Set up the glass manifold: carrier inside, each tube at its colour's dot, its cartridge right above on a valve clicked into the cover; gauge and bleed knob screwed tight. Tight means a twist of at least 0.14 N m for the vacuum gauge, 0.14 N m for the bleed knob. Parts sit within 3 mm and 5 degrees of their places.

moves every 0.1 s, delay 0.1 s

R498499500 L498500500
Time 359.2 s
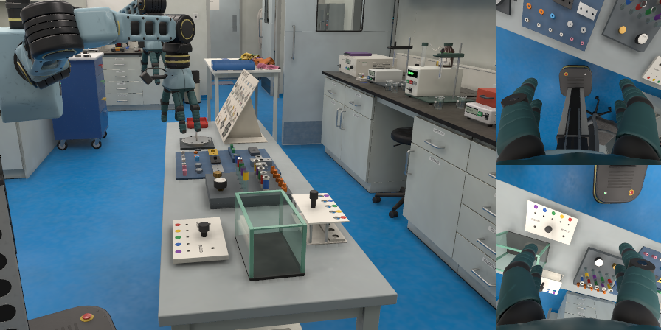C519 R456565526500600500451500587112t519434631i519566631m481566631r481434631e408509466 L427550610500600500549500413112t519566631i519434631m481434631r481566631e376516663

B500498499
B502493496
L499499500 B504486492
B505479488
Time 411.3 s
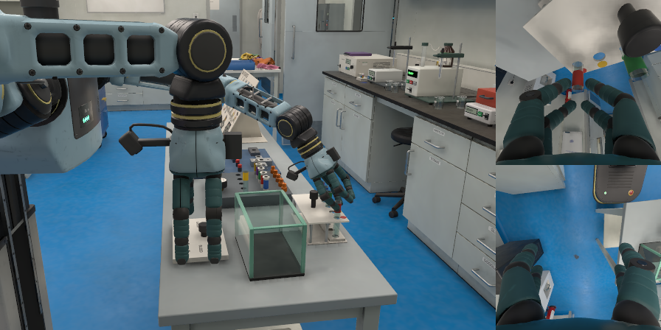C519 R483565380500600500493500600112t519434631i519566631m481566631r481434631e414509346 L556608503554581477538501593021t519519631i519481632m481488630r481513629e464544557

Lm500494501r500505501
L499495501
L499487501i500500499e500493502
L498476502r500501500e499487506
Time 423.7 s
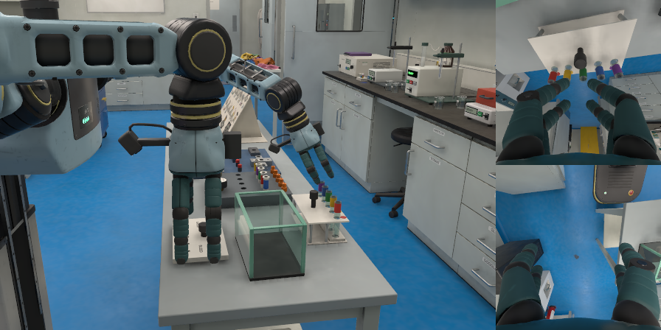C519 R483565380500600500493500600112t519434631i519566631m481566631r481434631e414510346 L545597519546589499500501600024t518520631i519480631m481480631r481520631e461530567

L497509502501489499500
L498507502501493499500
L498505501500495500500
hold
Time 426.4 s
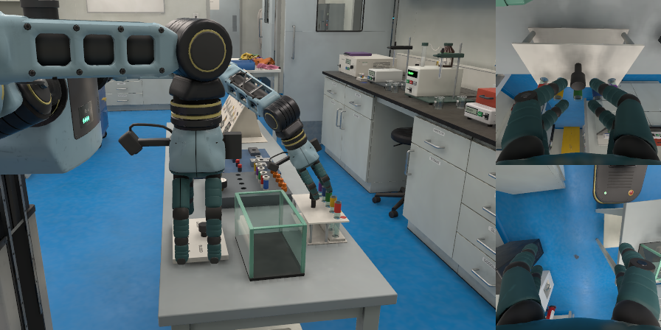C519 R483565380500600500493500600112t519434631i519566631m481566631r481434631e414509346 L544607520546588506486500599030t518523631i519477631m481477631r481523631e463533563

hold
Lt500494500i500505500m500505500r500495500
hold
Lt500494500i500505500m500505500r500495500
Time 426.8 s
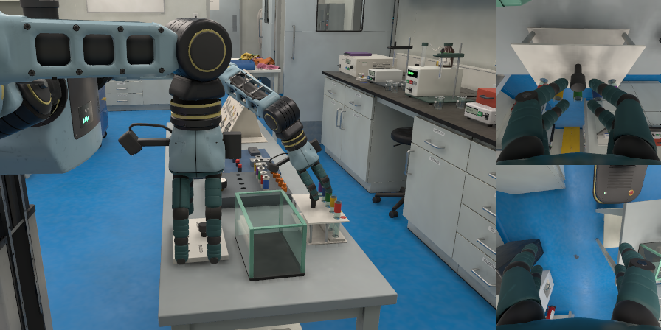C519 R483565380500600500493500600112t519434631i519566631m481566631r481434631e414509346 L544608520546588506486500599025t518520631i519479631m481479631r481521631e463533563

Lt500494500i500505500m500505500r500495500
Lt500494500i500505500m500505500r500495500
Lt500499499i500500499m500505500r500495500
Li500500499m500505500r500495500
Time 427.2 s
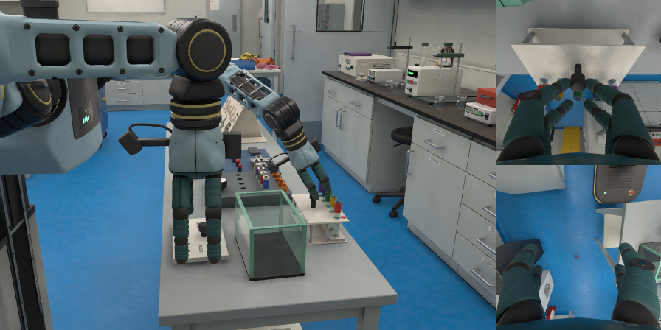C519 R483565380500600500493500600112t519434631i519566631m481566631r481434631e414509346 L544608520546588506486500599018t518516632i519482632m481485631r481515631e463533563

Lm500505500r500495500
Lm500505500r500495500
Lm500505500r500495500
Lm500505500r500495500
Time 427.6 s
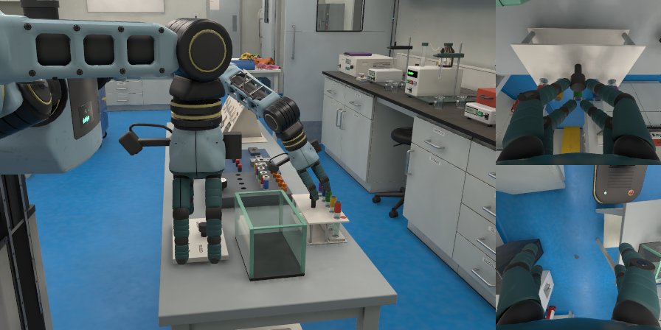C519 R483565380500600500493500600112t519434631i519566631m481566631r481434631e414509346 L544608520546588506486500599020t518517631i519481631m481490631r481510631e463533563

Lm500503500r500497500
Lt500495498i500508498m500506497r500494497
Lt500490497i500515495m500513493r500487493
Lt500487495i500520492m500517490r500482490
L498496501i500518492
L498490501t500487495i500519492m500517491
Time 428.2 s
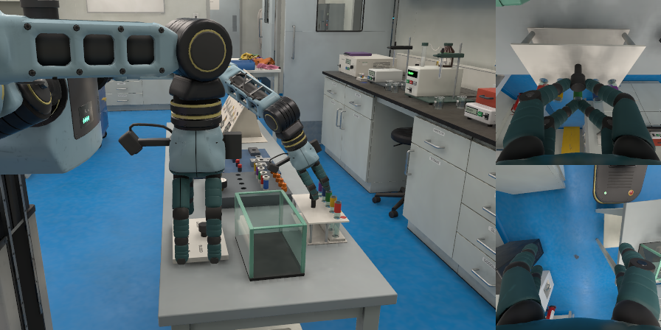C519 R483565380500600500493500600112t519434631i519566631m481566631r481434631e414509346 L544608520546588506486500599016t518516631i519483631m481494630r481506630e463533563

L499483501
L499475501m500516491
L499465501
L498454500e497478504
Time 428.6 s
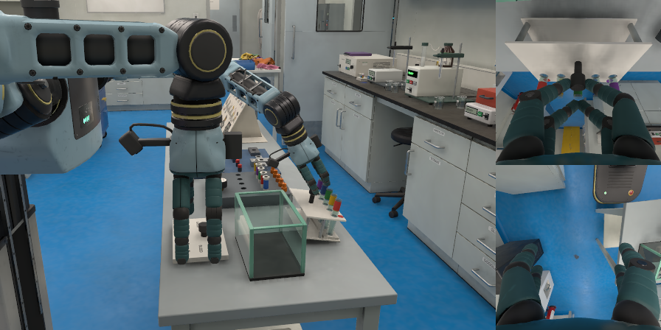C519 R483565380500600500493500600112t519434631i519566631m481566631r481434631e414509346 L544603520546588506486500599016t518515630i519483631m481495630r481506630e462532564

L498443499
L496435498
L492433493
L485435486500499500500
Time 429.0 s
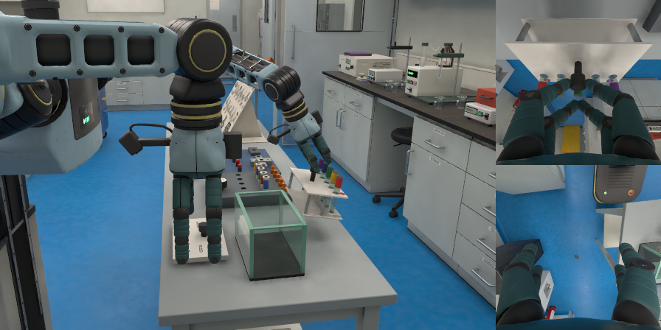C519 R483565380500600500493500600112t519434631i519566631m481566631r481434631e414509346 L544587520547588506486500599016t518515630i519483631m481495630r481506630e461524566

L476443476e498474495
L466455465e500476491
L459471457501498501500e503479486
L454485452e506485482
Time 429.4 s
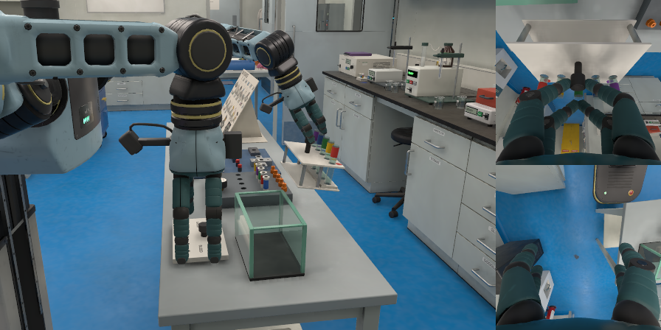C519 R483565380500600500493500600112t519434631i519566631m481566631r481434631e414509346 L537568513547588507485501599016t518515630i519483631m481495630r481506630e460516566

L453495451500498501500e508489479
L454501451e509492476
L458504456e509494476
L464506464500499500500
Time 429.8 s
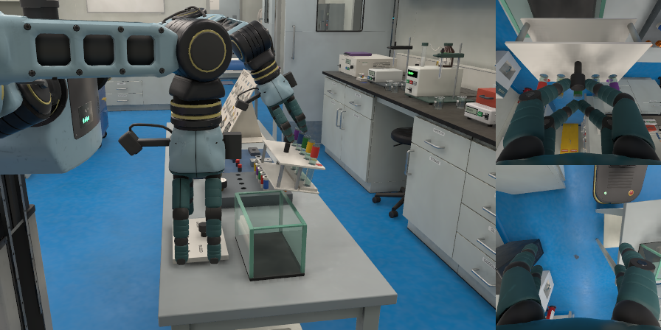C519 R483565380500600500493500600112t519434631i519566631m481566631r481434631e414509346 L523564496546588508483500599016t518515630i519483631m481495630r481506630e462511560

L473507474
L481508482
L488508490
L493507495
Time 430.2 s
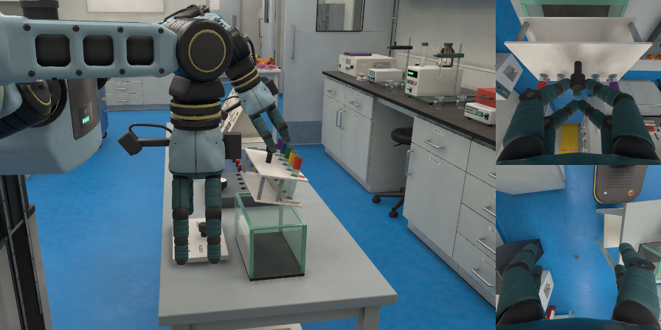C519 R483565380500600500493500600112t519434631i519566631m481566631r481434631e414509346 L514567486547588509482500598016t518515630i519483631m481495630r481506630e464510553

L496505498
hold
hold
L498499501
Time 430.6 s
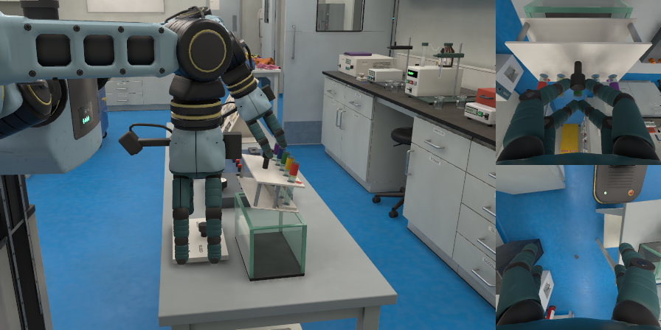C519 R483565380500600500493500600112t519434631i519566631m481566631r481434631e414509346 L512569484546588509482500598016t518515630i519483631m481495630r481506630e465511552

hold
hold
L499500499502500501500
L500501497504500501500
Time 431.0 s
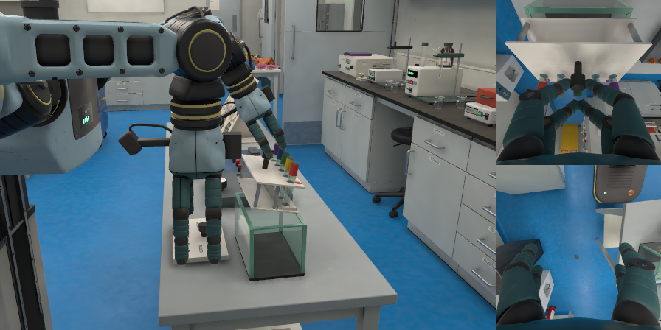C519 R483565380500600500493500600112t519434631i519566631m481566631r481434631e414509346 L512569484546588509482500598016t518515630i519483631m481495630r481506630e465511552

L500503496506501501500
L500503496506501501500
L499505498
L499507499503500500500
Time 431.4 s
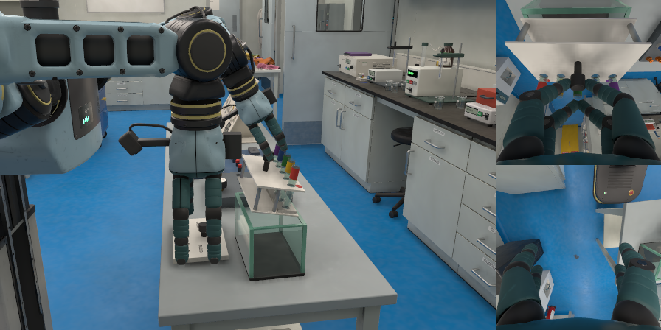C519 R483565380500600500493500600112t519434631i519566631m481566631r481434631e414509346 L513570483545588513483494598016t518515630i519483631m481495630r481506630e466511548

L499508501
L500508501
L501506499
L503504496
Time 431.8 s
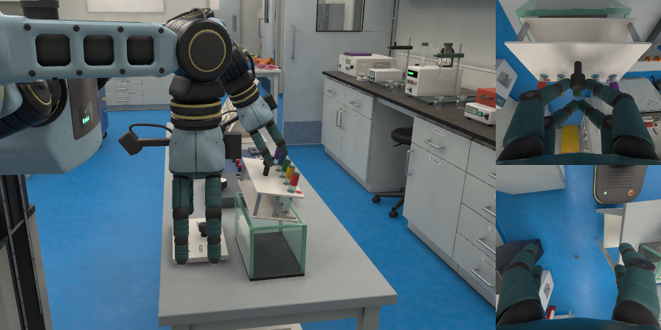C519 R483565380500600500493500600112t519434631i519566631m481566631r481434631e414509346 L513573483545588516483491598016t518515630i519483631m481495630r481506630e467512547

L503502496
L503502497499500500500
L501503502497500499500
L499504506494500499500
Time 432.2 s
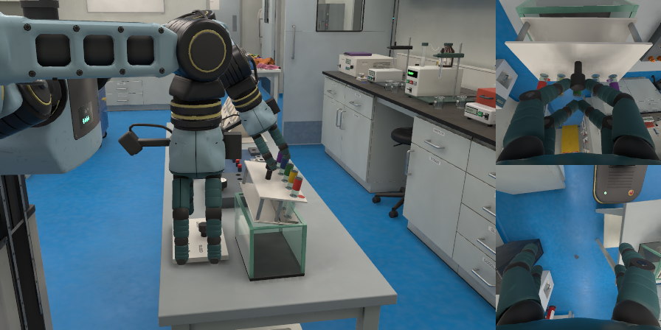C519 R483565380500600500493500600112t519434631i519566631m481566631r481434631e414509346 L514575481545588516483491598016t518515630i519483631m481495630r481506630e468513545

L497506510492500499500
L497507510492500499500
L497510508494500499500
L497512506e499504506
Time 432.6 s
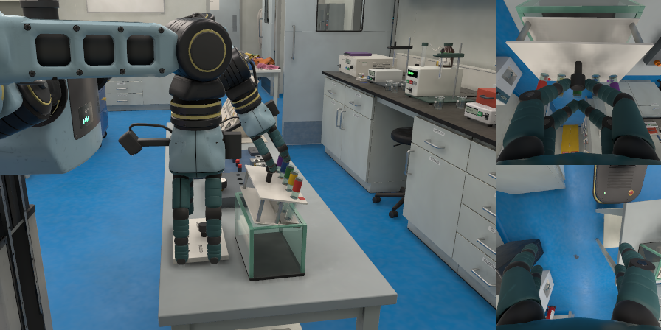C519 R483565380500600500493500600112t519434631i519566631m481566631r481434631e414509346 L514577483546588509483499599016t518515630i519483631m481495630r481506630e467515550

L498514504
L498514503
L498510502
hold
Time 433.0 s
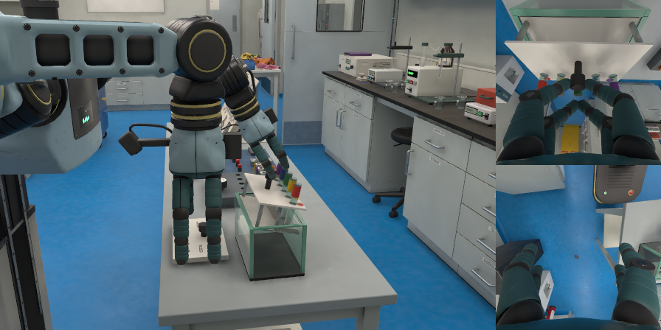C519 R483565380500600500493500600112t519434631i519566631m481566631r481434631e414509346 L514582484547588507483502598016t518515630i519483631m481495630r481506630e466516552

hold
hold
hold
L494500500501500497500
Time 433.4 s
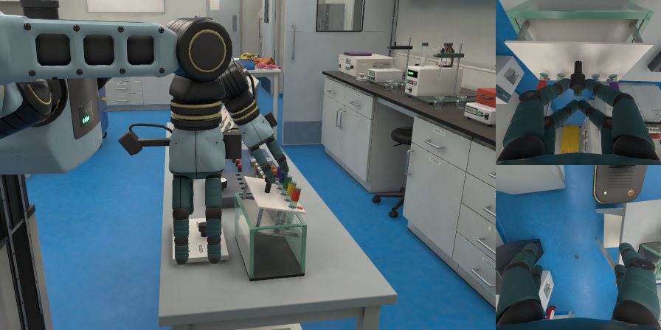C519 R483565380500600500493500600112t519434631i519566631m481566631r481434631e414509346 L514583485547588507483502598016t518515630i519483631m481495630r481506630e467517552

L489501499501500494500
L485502499501500492500
L484503499501500492500
L488506499
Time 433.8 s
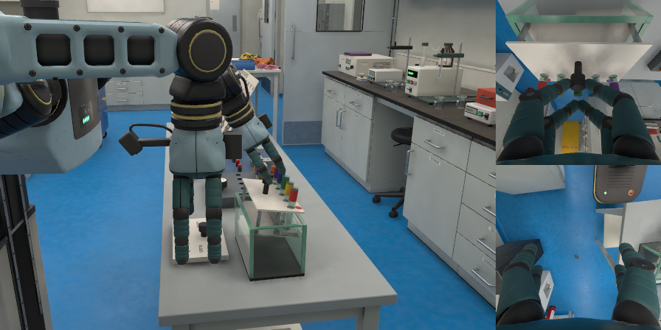C519 R483565380500600500493500600112t519434631i519566631m481566631r481434631e414509346 L512584484551586508483501599016t518515630i519483631m481495630r481506630e467517552

L493508500
L497511501
L498511501
L498508501t500489496
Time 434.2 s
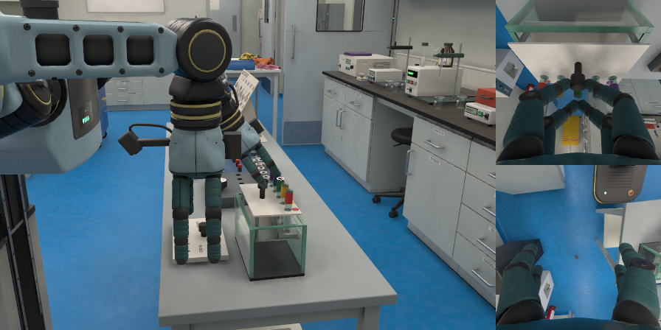C519 R483565380500600500493500600112t519434631i519566631m481566631r481434631e414509346 L509586484555583508483501599016t518515630i519483631m481495630r481506630e467518551

hold
hold
hold
L498502500
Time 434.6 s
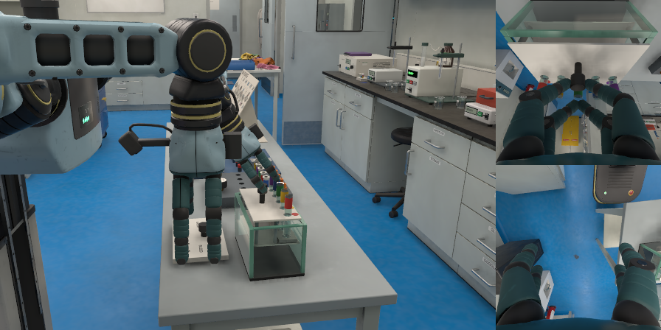C519 R483565380500600500493500600112t519434631i519566631m481566631r481434631e414509346 L509589484555583508483501599016t518515630i519483631m481495630r481506630e467519551

L498505501
L499507501
L499507501
L499506501
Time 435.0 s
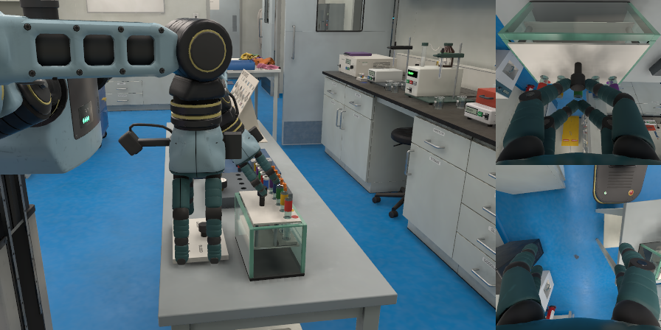C519 R483565380500600500493500600112t519434631i519566631m481566631r481434631e414509346 L509591484555583508483501599016t518515630i519483631m481495630r481506630e468520551

L498505501
L498503501
hold
hold
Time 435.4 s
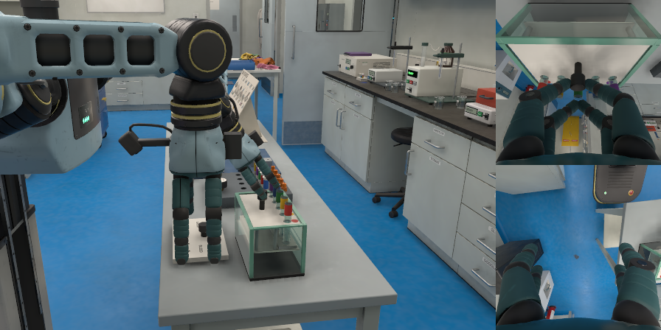C519 R483565380500600500493500600112t519434631i519566631m481566631r481434631e414509346 L509593484555583508483501599016t518515630i519483631m481495630r481506630e468521551

hold
L499506501e501501497
L499513501e502505494
L499521501e503510493
L499525501e503513493
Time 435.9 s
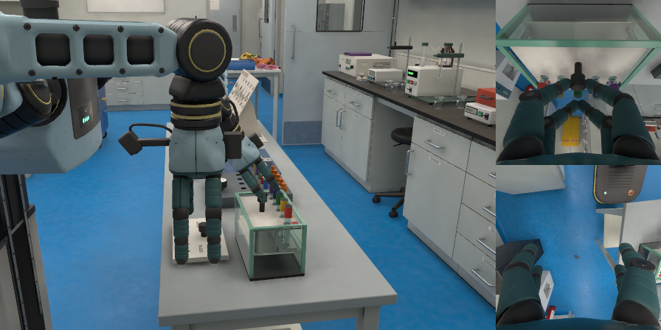C519 R483565380500600500493500600112t519434631i519566631m481566631r481434631e414509346 L509595484555583508483501599016t518515630i519483631m481495630r481506630e468522550

L498524501
L498520501
L498514501
L498509501
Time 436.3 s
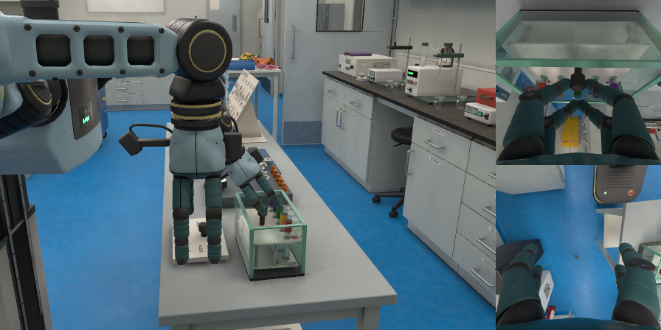C519 R483565380500600500493500600112t519434631i519566631m481566631r481434631e414509346 L509603484555583509483501598016t518515631i519483631m481495630r481506630e469526548

L498505501
hold
hold
hold
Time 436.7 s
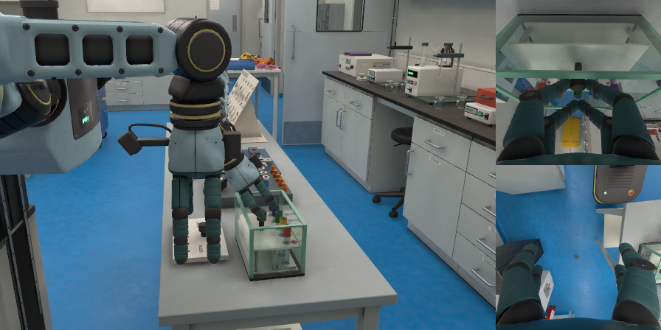C519 R483565380500600500493500600112t519434631i519566631m481566631r481434631e414509346 L509605484555583508483501599016t518515630i519483631m481495630r481506630e469527548

L500501501500500499500t500491497i500515494m500512494r500487493
Lt500497499i500505498m500504498r500496498
Lt500501500i500499500m500499500r500501500
Lt500503500i500497500m500497500r500503500
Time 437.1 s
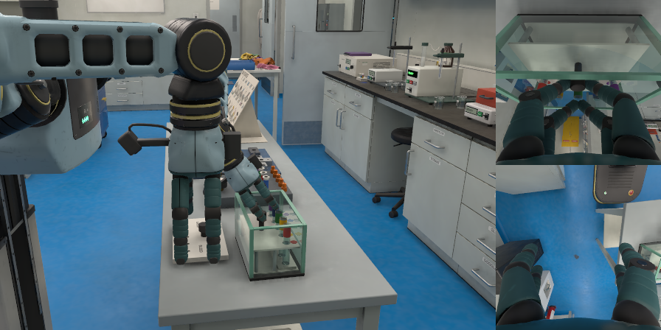C519 R483565380500600500493500600112t519434631i519566631m481566631r481434631e414509346 L509605484555583508483501599017t518516631i519482631m481494630r481506630e469527548

Lt500505500i500495500m500495500r500505500
Lt500508500i500493500m500487500r500513500
L499499501t500505500i500495500
Lt500501500i500501500m500490500r500509500
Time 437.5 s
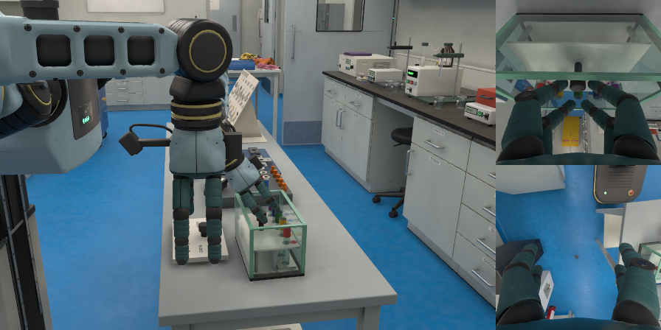C519 R483565380500600500493500600112t519434631i519566631m481566631r481434631e414509346 L509606484555583508483501599029t518522631i519477631m481486630r481514631e469528548

L499498501r500505500
L499492501
L499484501500499500500
L499471501499498501500
